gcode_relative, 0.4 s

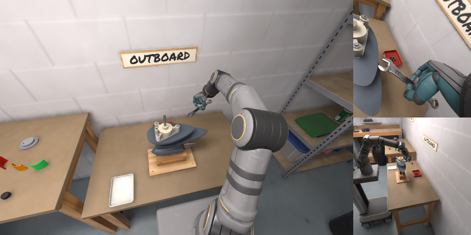R 550 -91 335, -13 -5 -99, 91 38 -14, 3, tips 15 27 91, 15 47 91, 6 38 53. Base. Head -12 44. Camera 20 141 818, 70 -15 -69, -21 -98 0

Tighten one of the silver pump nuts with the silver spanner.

G91 G1 X8.4 Y8.7 Z-2.9 A-1.0 B5.0 C16.2 S0.0
M100 (thumb) 0.2 1.6 -0.4
